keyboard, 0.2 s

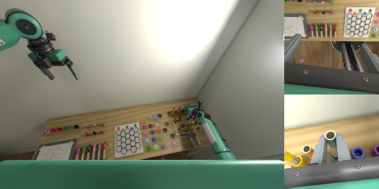R 417 770 526, -15 51 84, 98 0 18, 18. L -366 303 369, 0 100 0, 100 0 0, 110. Base. Head 0 49. Camera 902, 0 76 65, 100 0 0

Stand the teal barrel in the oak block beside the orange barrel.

R> f2 x6
